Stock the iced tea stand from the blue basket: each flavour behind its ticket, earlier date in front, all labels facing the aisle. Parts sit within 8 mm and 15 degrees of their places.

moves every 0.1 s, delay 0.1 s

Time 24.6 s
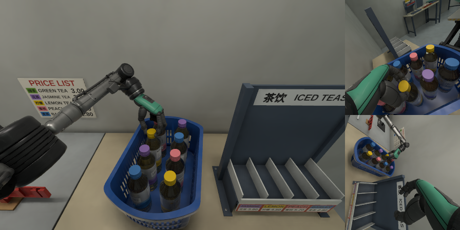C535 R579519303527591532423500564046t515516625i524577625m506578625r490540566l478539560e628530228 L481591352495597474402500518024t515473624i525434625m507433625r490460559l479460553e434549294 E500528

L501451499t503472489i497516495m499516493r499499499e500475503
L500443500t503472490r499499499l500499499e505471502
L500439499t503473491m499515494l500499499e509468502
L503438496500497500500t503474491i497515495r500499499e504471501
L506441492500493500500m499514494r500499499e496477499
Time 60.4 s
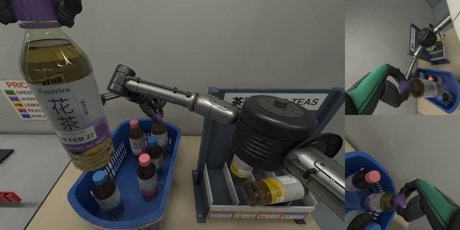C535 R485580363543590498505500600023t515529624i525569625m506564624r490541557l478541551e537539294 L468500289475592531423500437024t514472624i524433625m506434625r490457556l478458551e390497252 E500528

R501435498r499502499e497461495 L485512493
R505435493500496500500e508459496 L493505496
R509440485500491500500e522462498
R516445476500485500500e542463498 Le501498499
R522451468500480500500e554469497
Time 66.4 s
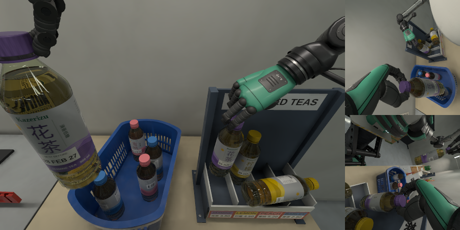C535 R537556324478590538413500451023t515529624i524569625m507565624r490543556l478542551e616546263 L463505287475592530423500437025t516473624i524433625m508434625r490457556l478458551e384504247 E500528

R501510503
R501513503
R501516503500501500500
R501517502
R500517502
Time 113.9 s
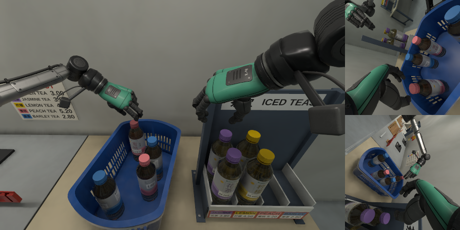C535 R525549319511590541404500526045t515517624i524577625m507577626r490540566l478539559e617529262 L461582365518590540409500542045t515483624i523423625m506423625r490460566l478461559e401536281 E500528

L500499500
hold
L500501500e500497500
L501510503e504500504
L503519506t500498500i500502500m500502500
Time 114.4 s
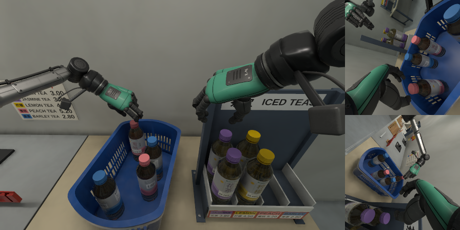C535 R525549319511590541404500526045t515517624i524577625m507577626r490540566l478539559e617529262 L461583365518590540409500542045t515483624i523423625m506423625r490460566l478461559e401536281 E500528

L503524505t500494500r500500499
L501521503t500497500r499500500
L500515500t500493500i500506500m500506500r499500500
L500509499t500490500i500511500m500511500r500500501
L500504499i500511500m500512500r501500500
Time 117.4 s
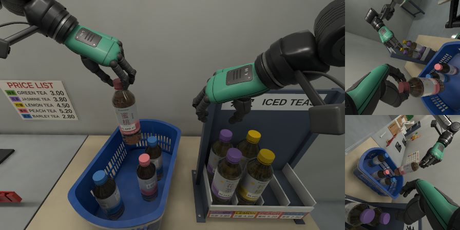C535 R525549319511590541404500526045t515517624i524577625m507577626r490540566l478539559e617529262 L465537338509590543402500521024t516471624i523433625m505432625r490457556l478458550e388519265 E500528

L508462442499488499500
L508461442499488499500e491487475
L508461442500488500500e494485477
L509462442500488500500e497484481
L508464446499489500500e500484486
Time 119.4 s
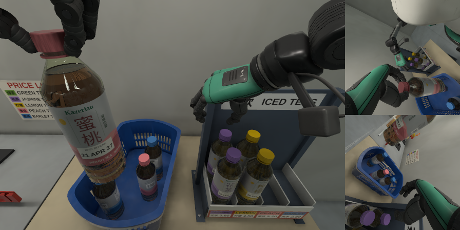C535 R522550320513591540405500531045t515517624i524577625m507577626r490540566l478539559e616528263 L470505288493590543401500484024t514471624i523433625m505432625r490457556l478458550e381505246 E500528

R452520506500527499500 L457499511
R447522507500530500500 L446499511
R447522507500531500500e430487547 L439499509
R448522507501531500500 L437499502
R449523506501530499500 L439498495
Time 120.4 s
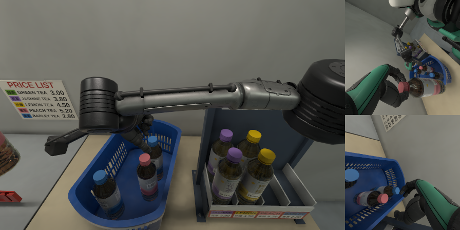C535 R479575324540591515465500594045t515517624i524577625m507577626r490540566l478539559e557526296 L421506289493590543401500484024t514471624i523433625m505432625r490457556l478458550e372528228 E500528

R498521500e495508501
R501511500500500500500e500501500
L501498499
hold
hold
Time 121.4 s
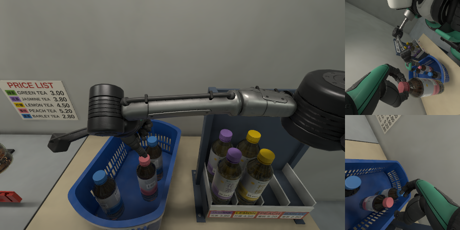C535 R477578324528595510467500594045t515517624i524577625m507577626r490540566l478539559e557529296 L419506287493590543401500484024t514471624i523433625m505432625r490457556l478458550e372529226 E500528

R500514500
R500512499
R500505500
hold
hold
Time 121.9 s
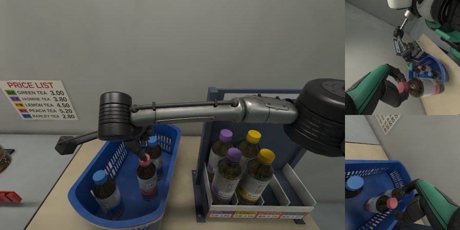C535 R476582324525597509467500594045t515517624i524577625m507577626r490540566l478539559e560533296 L419506287493590543401500484024t514471624i523433625m505432625r490457556l478458550e372529226 E500528

R501510499t500501500i500499500m500499500
R501520500t500502500i500498500
R501524500t500505499m500497499
R500521500500500501500t500502500m500497500e500507500
R500515500t500507500i500494500m500492500
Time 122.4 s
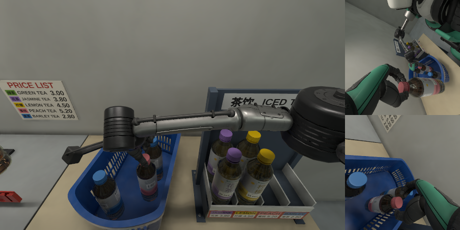C535 R477590324525596509467500594041t515520624i524576625m507575625r490540566l478539559e560536296 L419506287493590543401500484024t514471624i523433625m505432625r490457556l478458550e372529226 E500528

R500510500t500510500i500488500m500488500
Rt500510500i500488500m500493500
Rt499500500i500495500m500498500
R501500499t501508498i499497499m500495498
Rt503526491i498489496m499486494r500500497l501500498
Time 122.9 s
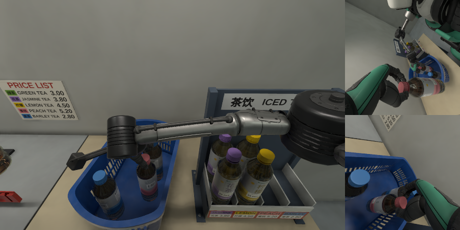C535 R476593324524597509467500594028t515524625i524567626m507568626r490540566l478539559e560537296 L419506287493590543401500484024t514471624i523433625m505432625r490457556l478458550e372529226 E500528

Rt505539483i497482493m499480491
Rt504537484r500500497l501500497
Rt503534486i498483494m499481492r500500497
Rt503530489i498484495m499483493r500500497l501500498
Rt503529489r500500497l501501498
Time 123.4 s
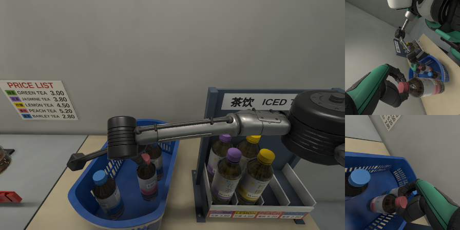C535 R476593324524597509467500594024t515527624i524566625m506567625r490540562l479539556e560537296 L419506287493590543401500484024t514471624i523433625m505432625r490457556l478458550e372529226 E500528

R500496500t503528490i498485496m500484494r500500497l500500498
R500492500t502527490i498486496m500485494l500500498 Lt502463482m500522489
R500482500t502528490r500501497l500500498
R500470499t502529489i498484495m500483493l500501498
R500457499t502531488l500501498
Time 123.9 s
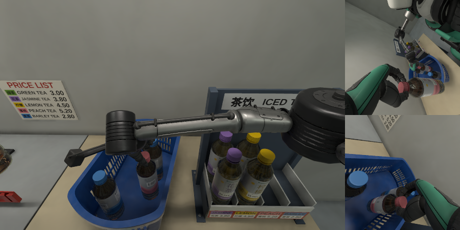C535 R476589324524597509467500594025t516527624i523567625m506567625r490540558l479540553e560536296 L419506287493590543401500484024t514471624i523434625m504432625r490457556l478458550e372529226 E500528

R500447499i498483494r500501499e500476499 Lt503462482
R500439499i498484495r500501499l500501499e499472498
R501435499t502529489i497485495e499469496
R507436496500497500500
R515440492500494500500t502528490i497486495m498484493r499501499
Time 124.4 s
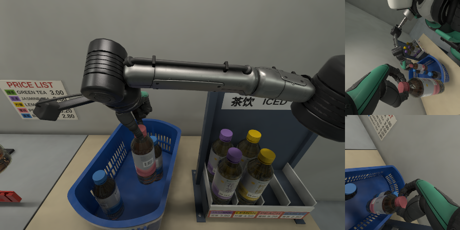C535 R477561324524597509467500594025t516527624i524566625m507567626r490542557l478541551e560525295 L419506287493590543401500484024t514471624i523434625m504432625r490457556l478458550e372529226 E500528

R525447486500490500500t502527490
R533451483500487500500
R542457479500483500500t502528489m500484493r500501500e546491487
R549462475500480499500t502530489i498485495m500484493e554498483
R552464472500478499500t502531488i498484495m500483493e555501477
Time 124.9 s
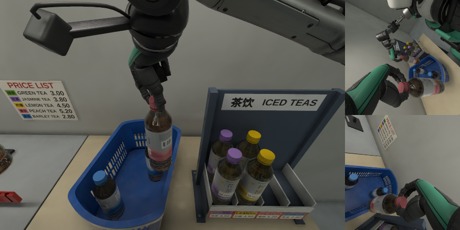C535 R492537317521597514447500585025t516527624i524566625m506566625r490543556l478542551e575517291 L419506287493590543401500484024t514471624i523434625m504432625r490457556l478458550e372529226 E500528

R552465472500478500500
R552465473500478500500
R553466473499478500500
R553465473499478499500t502530489
R551465474499479499500
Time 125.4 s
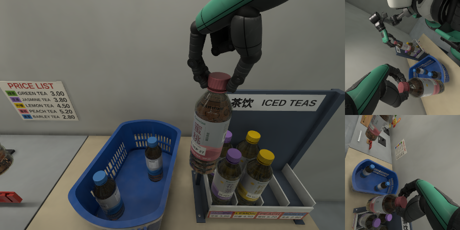C535 R519519304514597522419499558024t515527624i524566625m506567626r490543556l478542551e600520278 L419506287493590543401500484024t514471624i523434625m504432625r490457556l478458550e372529226 E500528

R545469477499481500500
R538474480499484500500t501529489i498485495m500484493
R529480485499488500500
R520485490499491500500
R510492495
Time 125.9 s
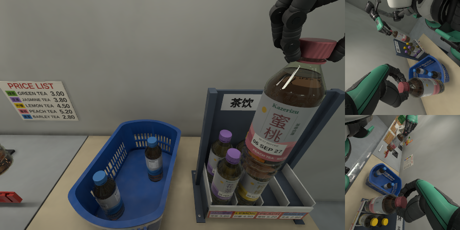C535 R539506294508596525406499533025t514527624i524566625m506567626r490543556l478542551e612523268 L419506287493590543401500484024t514471624i523434625m504432625r490457556l478458550e371529226 E500528

hold
hold
R500498500t502528490i498486496
R501498500
R506499505500498500500
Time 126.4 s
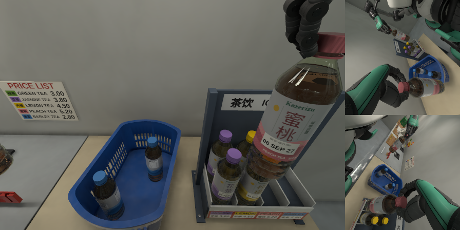C535 R540505293508597524405500531025t514527624i524566625m506567626r490543556l478542551e612523267 L419506287493590543401500484024t514471624i523434625m504432625r490457556l478458550e372529226 E500528

R512500512500496500500
R519500521500494500500t503527490m499485493e504506497
R524500529500492500500t503527491i497487496m499485494e504508497
R532501537501489500500
R537502543501487500500
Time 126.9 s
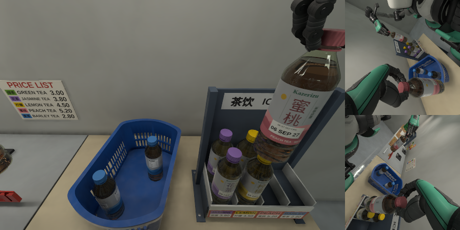C535 R549506304505597525402500521025t515527624i524566625m506566626r490543556l478542551e614525266 L419506287493590543401500484024t514471624i523434625m504432625r490457556l478458550e372529226 E500528

R537506541501487500500e500505501
R535510536500486500500e500501500
R532517525501485500500e503504497
R527525515501484500500
R521534504501485499500
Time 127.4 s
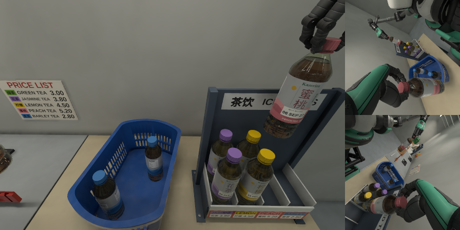C535 R566513322499597525400500496025t515526624i523566625m506566626r490543556l478542551e614528266 L419506287493590543401500484024t514471624i523434625m504432625r490457556l478458550e372529226 E500528

R516539498501486500500
R511544493500488500500t502528490
R507546493500491500500
R504545496500494500500e511513478
R502542501500496500500e508509482
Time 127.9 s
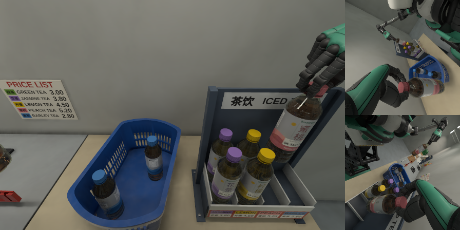C535 R573535321494597525403500475025t515526624i523566625m506566626r490543556l478542551e620537257 L419505287493590543401500484024t514471624i523434625m504432625r490457556l478458550e372529226 E500528

R500536504e505506488
R500530504e504505490
R500521503
R500513502 Lt502463483m501523489
R500506501500500500500
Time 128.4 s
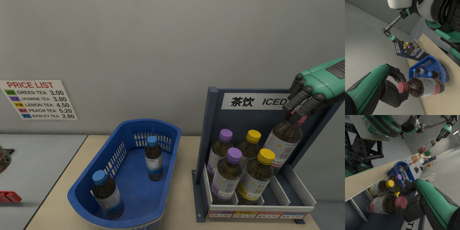C535 R573553323493597525404500473025t515526624i523566625m506566626r490543556l478542551e623541250 L419506287493590543401500484024t514471624i523434625m504432625r490457556l478458550e372529226 E500528

hold
Li498518494m499522489
hold
Lt504464484i498516494m498521490
R501498499 Lt504465485i498516495
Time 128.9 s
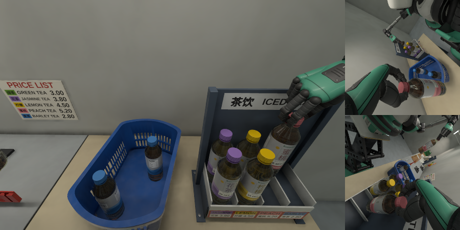C535 R573554324493597525404500473025t515526624i523566625m506566626r490543556l478542551e623542250 L419506287493590543401500484024t512472624i524435624m508431625r490457556l478458550e372529226 E500528

R502500500 Lt505465485m498520490
R503503501500499500500
R503505501 Lt505466486i497515495
R502508501500499500500
R503511502
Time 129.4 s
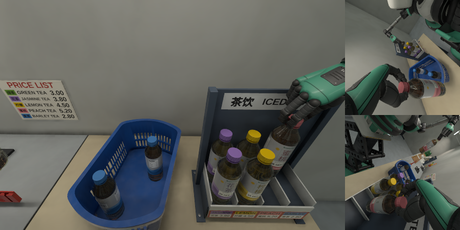C535 R574556324493597525404500472025t515526624i523566625m506566626r490543556l478542551e623542250 L419506287493590543401500484024t512472624i524435625m508431625r490457556l478458550e372529226 E500528

R502516503 Lt506467486m497519491
R501518503
R500520502t501528490i498486495m500485493
R500519502 Lt505465485m499520491
R501517502 Lt505463484i498517494m499520491
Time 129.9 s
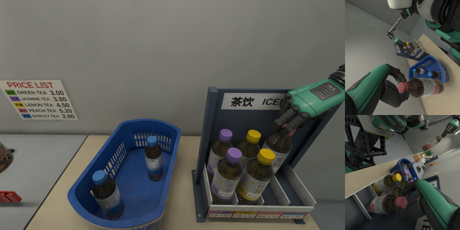C535 R575566326493597524404500471025t515526624i523566625m506566626r490543556l478542551e623544249 L419506287493590543401500484024t515472624i523434625m506432624r490457556l478458550e372529226 E500528

R501513501
R500509500t502530489i498485495m500484493
R500506500t501523493i499489497m500488495
R500503499t500508498i500496499m500496498
R500500499t500499500i500501500m499500500
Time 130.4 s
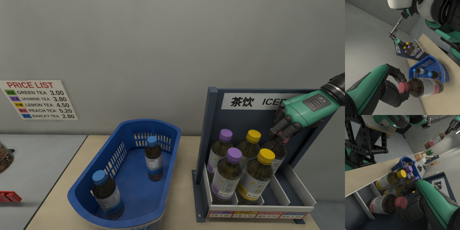C535 R575573327493597525404500471025t514526624i524566625m507567626r490543556l478542551e623546248 L419506287493590543401500484024t515472624i524435625m506432624r490457556l478458550e372529226 E500528

Rt500499500i499502500m499501500
Rt500498500i499502500m500502500
Rt500498500i499502500m500502500
Rt501495500i500505500m500505500r500499501l500499501
Rt501495500i500507500m500506500r500500503l500499504
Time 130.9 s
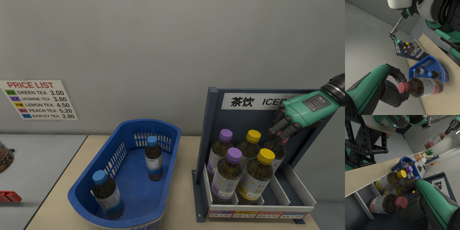C535 R575573327493597525404500471032t514523624i523569625m506570626r490543556l478542551e623546248 L419506287493590543401500484024t515472624i524435625m506432624r490457556l478458550e372529226 E500528

Rt501497500i501507500m501505499r500499504l500499503
Ri500502500m501503499r500499503l501499505
R500497499i500499500m500500499r500497504l501499504 L505497500
R500492499i500498500m500499500r500498504l501499504 L513495500501501500500
R500484497t500499500i500501500m500500501 L524492501501502500500
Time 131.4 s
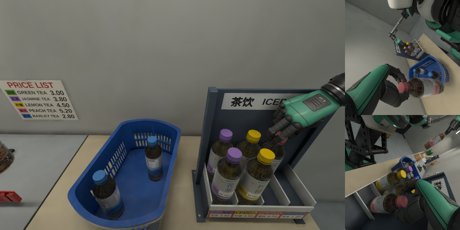C535 R575572327493597525404500471041t515519624i523575625m506576625r490540562l478539557e623546248 L420505287493590543401500484024t515472624i524435625m506432624r490457556l478458550e372529227 E500528

R501475493i500501500r500500502l500500502 L535490502500503500500
R507470489t500497500i500503500m500502500r500500502 L546488504500504500500e506477518
R519471487 L556486505500506500500e509470521
R534475490r500500502 L562483504501506500500
R550480495 L565483504500506499500t504464484i497516494m500519491
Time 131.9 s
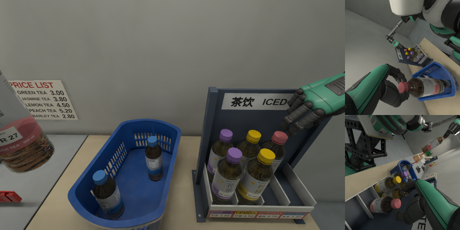C535 R580559323493597525404500471045t515517624i523577625m506577625r490540565l478539560e624543247 L442501289495590543400499492024t515472624i524435625m506432624r490457556l478458550e374519235 E500528

R558485495500499500500 L565483505500506499500
R559486488 L565484506500506499500e526465529
R554486476 L564484506501506499500e531464526
R549486462 L564483505501506499500t504462483i498517494e534466525
R540487459 L564483504501507499500e539468526
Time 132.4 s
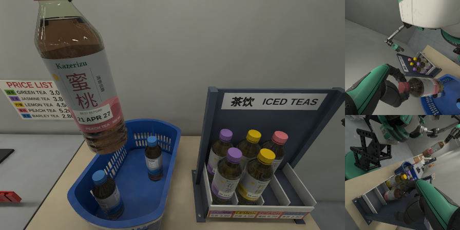C535 R608551315492597525404500471046t515517624i523577625m506577625r490540566l478539560e626538241 L476493292500590543400499502024t515472624i523434625m507432624r490457556l478458550e386500249 E500528

R531489465500500500500 L564483504501507499500e543470524
R519494478 L563484505501506499500e546473522
R508498491 L563483507501506499500e550475519
L563484507501506499500e553479517
L562487506501506499500e554483514
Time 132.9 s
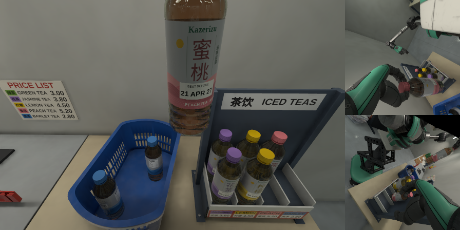C535 R619548303492597525404500471046t515516624i523577625m506577625r490540566l478539560e628532228 L509486295505590543401499513024t515472624i524434625m507432624r490457556l478458550e410485262 E500528

L560493505501506499500e552488512
L556501504501506499500e547493511
L552513505501505499500e541499511
L548524505500504499500e534504511
L544535505500504499500e528508512
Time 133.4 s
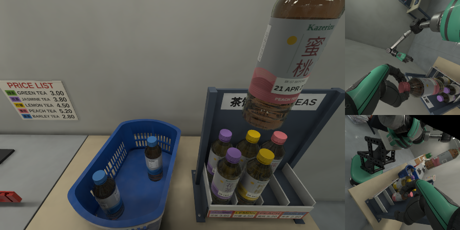C535 R619548303492597525404500471046t515516624i523577625m506577625r490540566l478539560e628532228 L539488298509590543403499523024t515472624i524434625m507432624r490457556l478458550e435480269 E500528

L540543505501504499500e523511513
L538549505501504500500e521513514
L538551504501504500500e523514513
L537551504500504499500e524515512
L535551505500503499500e524518512
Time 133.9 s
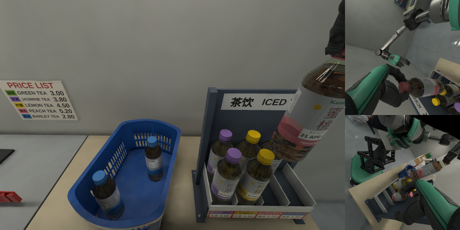C535 R619548303492597525404500471046t515516624i523577625m506577625r490540566l478539560e628532228 L560512300512590542405499530024t515472624i524434625m508432624r490457556l478458550e449485275 E500528

L530549507500503499500e522518511
L524548507501503499500e519518510
L516547509
L510546510e508525515
L505542510e504528517
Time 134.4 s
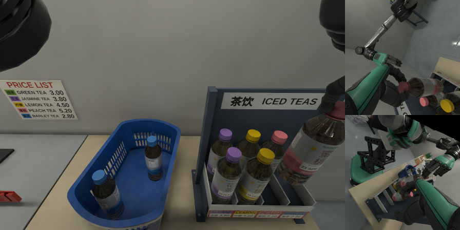C535 R619548303492597525404500471046t515516624i523577625m506577625r490540566l478539560e628532228 L573538303515590541406500534024t516472624i524434625m507432624r490457556l478458550e460494281 E500528

L501536509500500500500e502528516
L499527508e499523512
L498519505e499518509
L499511502e499513506
L499503500
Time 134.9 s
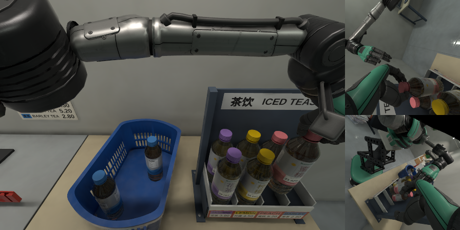C535 R619548303492597525404500471046t515516624i523577625m506577625r490540566l478539560e628532228 L574554307515590541406500534024t516472624i524434625m508432624r490457556l478458550e461508288 E500528

hold
hold
hold
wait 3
L499497499
hold
